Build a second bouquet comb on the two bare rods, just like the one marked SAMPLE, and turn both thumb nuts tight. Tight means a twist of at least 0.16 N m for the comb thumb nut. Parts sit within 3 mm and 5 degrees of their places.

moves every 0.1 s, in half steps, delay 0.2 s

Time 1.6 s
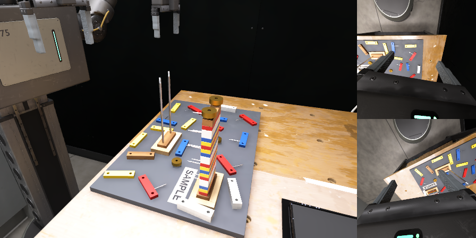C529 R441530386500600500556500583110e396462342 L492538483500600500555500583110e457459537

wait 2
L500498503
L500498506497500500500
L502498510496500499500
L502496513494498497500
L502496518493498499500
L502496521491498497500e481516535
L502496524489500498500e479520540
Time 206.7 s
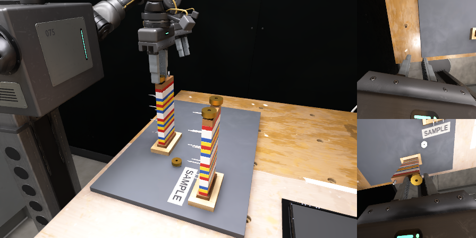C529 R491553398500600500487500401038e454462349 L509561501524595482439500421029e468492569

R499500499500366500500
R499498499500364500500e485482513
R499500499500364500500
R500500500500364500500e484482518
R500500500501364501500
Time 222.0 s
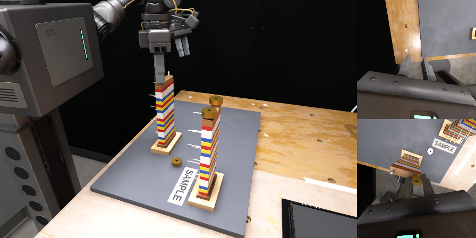C529 R491553398500600500502500400027e455463348 L509561501524595482439500421029e467493569

R499500501500536500500
hold
R500500500
hold
hold
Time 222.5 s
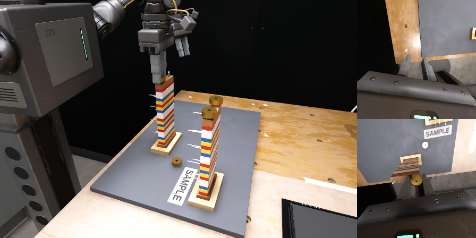C529 R491553398500600500472500404028e456464348 L509561501524595482439500421029e468492569

R500500500500502500515
R500500500500502500510
hold
R500500500500500500500
R500494500
R499482499
R496462493500496500500
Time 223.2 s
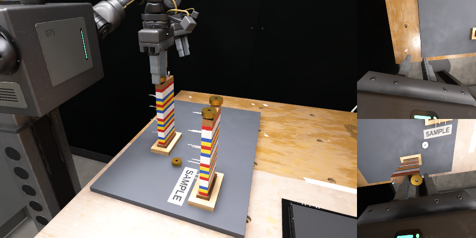C529 R491553398500600500472500404038e456464348 L509561501524595482439500421029e468492569

R490442485500488500500
R476446467501468501500
R460472441500442503500e447474454
R453516427499422504500e461492442
R461556428499412504500e482510445
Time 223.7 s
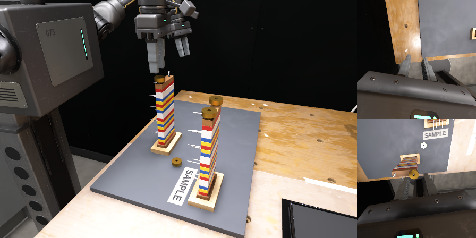C529 R489544394500600501485500401038e447459343 L509561501524595482439500421029e468492569

R480590446500408503500e517532458
R502612466500408503500e543546477
R523626481500408500500e566560496
R541634491501408499500e578572510
R554634495503410497500
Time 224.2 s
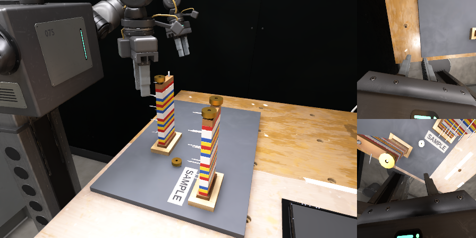C529 R483561381497600499554501416038e452466335 L509561501524595482439500421029e468493569

R565632495503414497500e582604506
R565618495503426497500e572604502
R562600495503444497500e558600496
R551574495503464497500e541578497
R535548497501482499500e525554499
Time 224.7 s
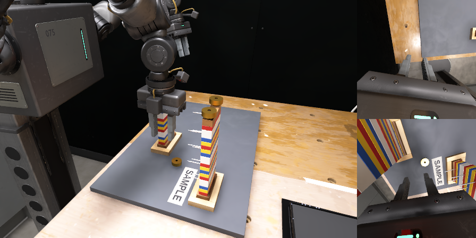C529 R498593379499600500596501473038e470488336 L509561501524595482439500421029e468492569

R520524499
R510508501
R504500501500500497500
hold
hold
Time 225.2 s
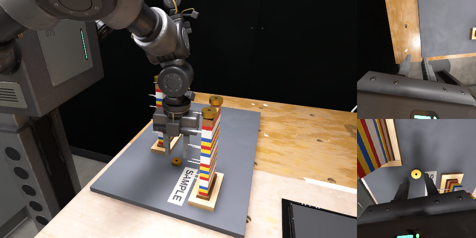C529 R502600379499600500598501481038e473495337 L509561501524595482439500421029e468492569

R500510500
R500522503
R500534506
R502538504500502500500
R501530501
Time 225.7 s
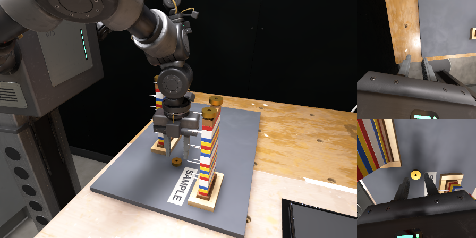C529 R503603379500600500598500481038e474498337 L509561501524595482439500421029e468492569

R500518500500500500479
R500506500500500500500
hold
R500500500
hold
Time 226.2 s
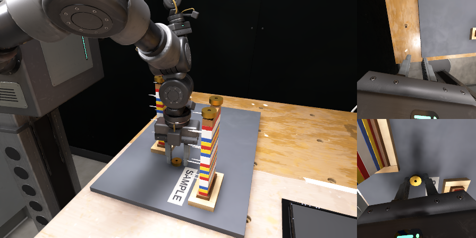C529 R503608379500600500598500480029e476501338 L509561501524595482439500421029e468492569

R500490500
R500478500500498500500
R503454500500492500500
R504434504500482500500
R513408515503460500500
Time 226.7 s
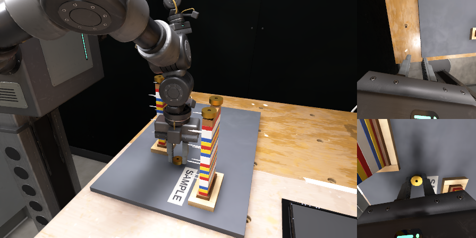C529 R503604379500600500598500482028e475498337 L509561501524596482439500421029e468492569

R521392528503440500500
R524376544501422501500e469410551
R522366561500414500500
R513362575500412500500
R501366581500412500500
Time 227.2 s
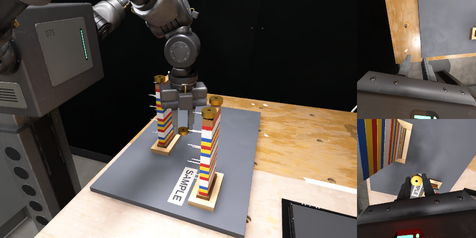C529 R508575389500600501593500537028e468480345 L509561501524596482439500421029e468493569

R489380577497416500500
R477396572499422499500
R468418558500434500500
R465442544500448500500
R468468525500466500500
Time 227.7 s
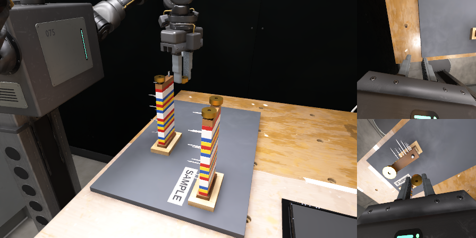C529 R505551405500600500556500583028e457463362 L509561501524596482439500421029e468492568

R474486514500482500500
R485498505500494500500
R493500502500498500500
hold
hold
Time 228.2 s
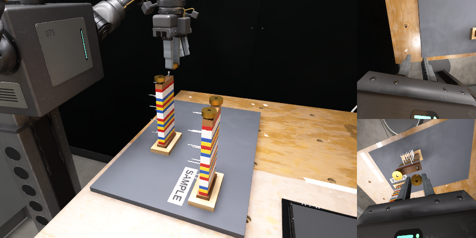C529 R499547408500600500542500591028e454459363 L509561501524596482439500421029e468493569

hold
R494500503
R493502507
R490504510
R489506512
R488506513
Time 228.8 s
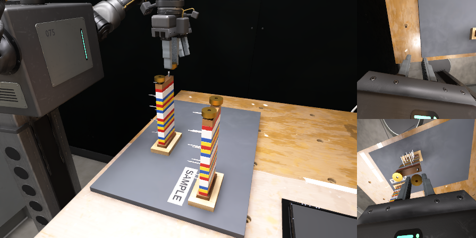C529 R498547410500600500542500591028e454459364 L509561501524595482439500421029e468493569

R489506512
R492506509
R493506504
R496506502
R500506500
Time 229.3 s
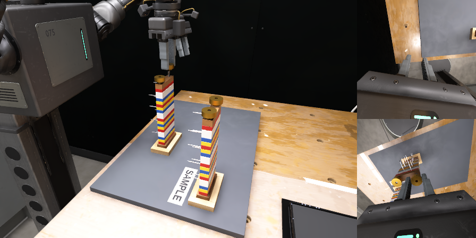C529 R496549412500600500542500591028e454459364 L509561501524595482439500421029e468493569

R501508499
R500510500
hold
R500502500
hold
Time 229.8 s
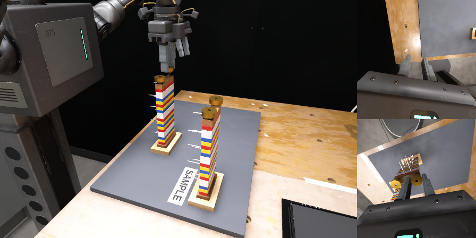C529 R496551412500600500542500591028e455460364 L509561501524595482439500421029e468493569

hold
R499504499
R500508500
R500510500
R500508500500504500500
R499504499500532500500
R499504499500564500500
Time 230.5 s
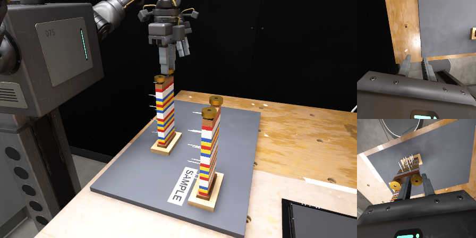C529 R496552412500600500542500591028e456461364 L509561501524595482439500421029e468492569

R501504499500600500500
R501504499500620500500e517518488
R500504497500632500500
R497504497500634500500
R498504496500634500500
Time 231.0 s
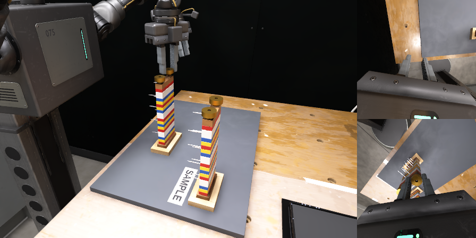C529 R496552412500600500589500545028e459464362 L509561501524595482439500421029e468493569

R498504496500634500500
R500504497501634501500e518522489
R500506497500634503500
R499506499500636503500
R497504497499634501500e506508497
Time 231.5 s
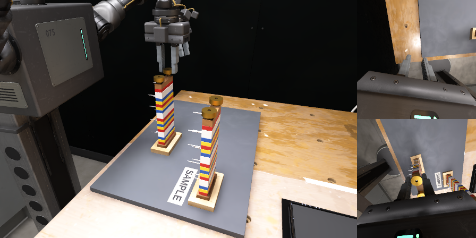C529 R496552412501600500581500442028e463469359 L509561501524595482439500421029e468493569

R497504497500634500500
R498504496500634500500e497494500
R498504496500636500500e503502500
R500504497500634503500e497496503
R499504499500634503500e501502501
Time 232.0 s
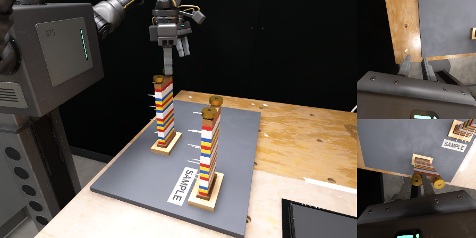C529 R496552412501600500487500401028e464470358 L509561501524595482439500421029e468492569

R499504499499636501500e503502503
R499504499499636501500e502502504
R500504500499634501500
R500504500499634501500e500500503
R500504500500634500500e503502500
